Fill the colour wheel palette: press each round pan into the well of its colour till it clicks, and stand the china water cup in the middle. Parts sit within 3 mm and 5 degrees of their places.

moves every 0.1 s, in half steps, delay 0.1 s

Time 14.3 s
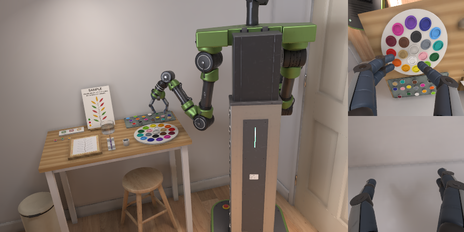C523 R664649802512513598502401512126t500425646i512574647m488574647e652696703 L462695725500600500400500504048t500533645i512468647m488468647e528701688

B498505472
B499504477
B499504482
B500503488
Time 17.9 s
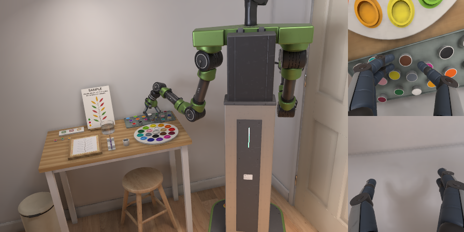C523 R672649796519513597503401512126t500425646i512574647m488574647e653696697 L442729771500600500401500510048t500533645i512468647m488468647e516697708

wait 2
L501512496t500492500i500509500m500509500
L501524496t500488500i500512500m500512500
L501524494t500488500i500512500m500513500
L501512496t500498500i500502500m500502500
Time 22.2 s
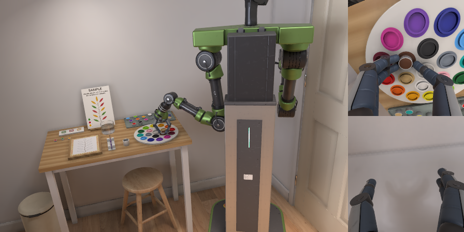C523 R672649796519513597503401512126t500425646i512574647m488574647e653696697 L463727715502600500401502510030t500524645i512478646m488477646e552701679

L533484494499500487500t500501500
L537496493i500499500
L530504495500500494500
L517512496t500501500
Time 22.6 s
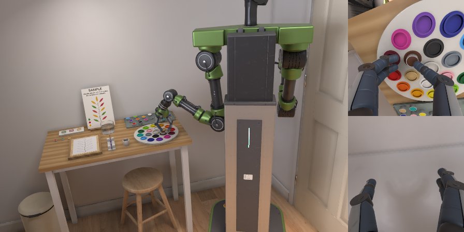C523 R672649796519513597503401512126t500425646i512574647m488574647e653696697 L468725714508600499401508510032t500525645i512476646m488476646e553701678

L507522498
L502530499
L502538499t500501501
L502538499
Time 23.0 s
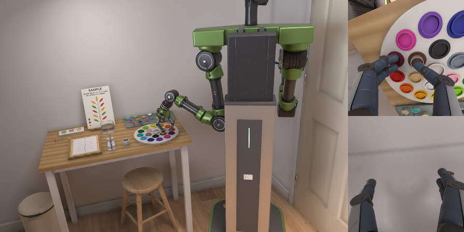C523 R672649796519512597503401512126t500425646i512574647m488574647e653696697 L469726714507600500401507510031t500523644i512476646m488476646e554700677

Lt500503503
L507534498t500505504
L507534498
Lt500507505
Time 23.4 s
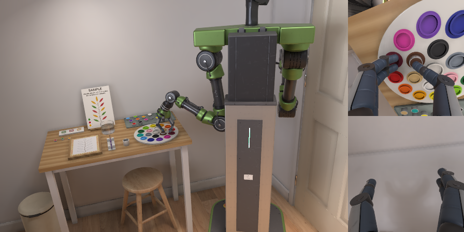C523 R673649796519512597503401512126t500425646i512574647m488574647e653696697 L468727714505600500401505510029t500522643i512476646m488476646e555700677

Lt500508505
L507522498t500518504i500492500m500492500
L507500498t500520504
L499482506t500521504
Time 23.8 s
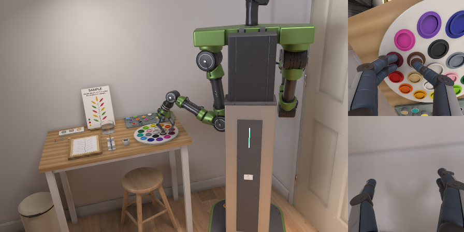C523 R673649796519513597503401512126t500425646i512574647m488574647e653696697 L469726714506600500401506510038t500526644i512471646m488470647e555700677

L481472518t500520503
L459472539500500498500t500514501
L440480559t500497499
L425490576501500502500t500490498
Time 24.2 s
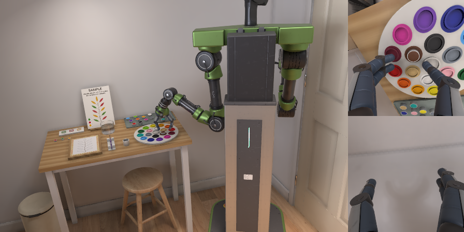C523 R672649796519512597503401512126t500425646i512574647m488574647e653696698 L464722719508600499401508510059t500544647i512468646m488468647e546702681

L413496589501500504500t500490498
L410498595t500494499
L407498598500500506500
L407498596
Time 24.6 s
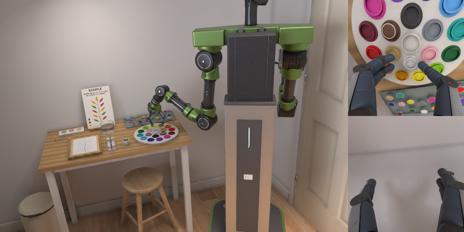C523 R672649796519513597503401512126t500425646i512574647m488574647e653696698 L449722735506600499401506510049t500534646i512468646m488468647e529702691

L407498596502500507500
L407498596502500507500
L407498596502500507500
L413500591500500506500
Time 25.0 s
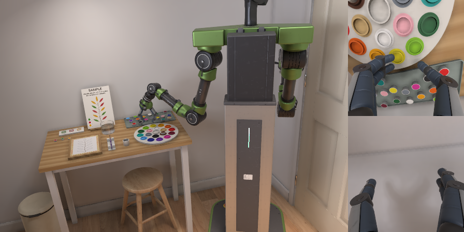C523 R672649796519513597503401512126t500425646i512574647m488574647e653696697 L433722752503600499401503510049t500533646i512468646m488468647e514697703

L421504585
L435514568501500504500
L455524546
L475530525
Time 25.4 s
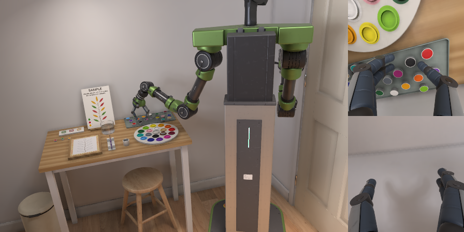C523 R672649796519513597503401512126t500425646i512574647m488574647e653696697 L420725765501600499401501510048t500533646i512468646m488468647e503691712

L489526510
L497518503501500502500
hold
hold
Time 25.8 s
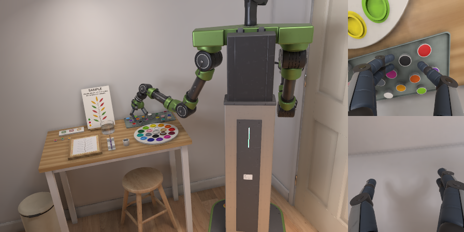C523 R672649796519513597503401512126t500425646i512574647m488574647e653696697 L419728766500600500401501510048t500533646i512468646m488468647e503691712

hold
L501498496
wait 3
L503512497t500491500i500508500m500508500
L503524497t500488500i500512500m500512500
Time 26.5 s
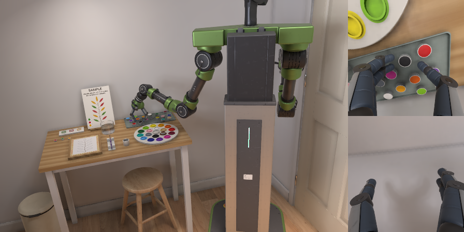C523 R672649796519513597503401512126t500425646i512574647m488574647e653696697 L419729766500600500401500510048t500533646i512468646m488468647e503691712

L503524497t500487500i500512500m500512500
Lt500498499i500501500m500501500
Lt500494498i500504499m500504499
Lt500489496i500507498m500508498
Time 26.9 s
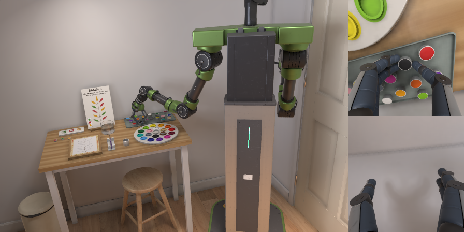C523 R672649796519513597503401512126t500425646i512574647m488574647e653696697 L419732766500600500401500510027t500522645i512478646m488478647e504692712

Lt500486496i500511497m500511497
Lt500489496
Lm500511497
L500496498
L500484498
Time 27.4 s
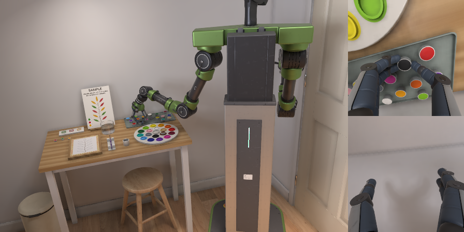C523 R672649796519513597503401512126t500425646i512574647m488574647e653696697 L419732766500600500401500510021t500518644i512481646m488479646e504692712

L503468497
L508448484
L519440466500498500500
L536450433500496500500
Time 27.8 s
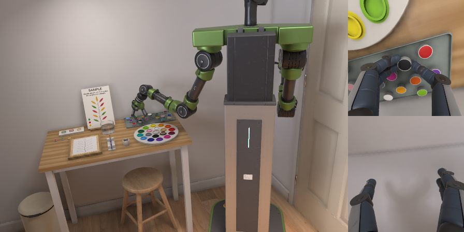C523 R672649796519513597503401512126t500425646i512574647m488574647e653696697 L420727765500600500401500510021t500518644i512481646m488479646e504692711

L551472404500494500500
L563488382500494500500
L567496375500494500500
L567498373500494500500
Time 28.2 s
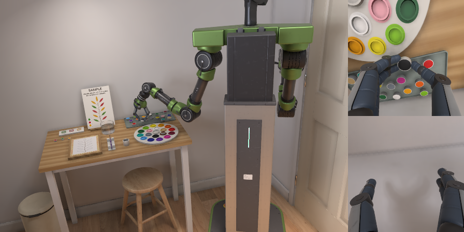C523 R672649796519513597503401512126t500425646i512574647m488574647e653696697 L428722749500600500400500507021t500518644i512481646m488479646e514698701

L567500373500492498500
L567500373
L567498375498494500500
L564500380498494500500
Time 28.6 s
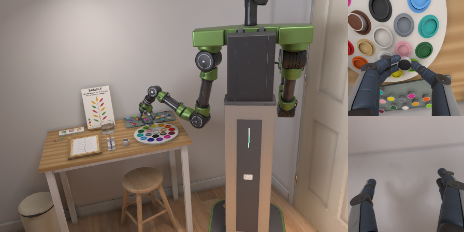C523 R672649796519513597503401512126t500425646i512574647m488574647e653696697 L439722728500600501400500503021t500518644i512481646m488479646e529702689

L559502391498494500500
L547508413
L533514436
L518518463
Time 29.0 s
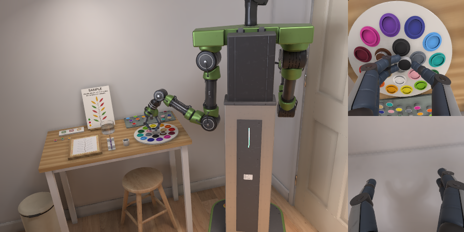C523 R672649796519513597503401512126t500425646i512574647m488574647e653696697 L449723711500600500400500500021t500518644i512481646m488479646e542702684

L508518484
hold
L500506498
hold
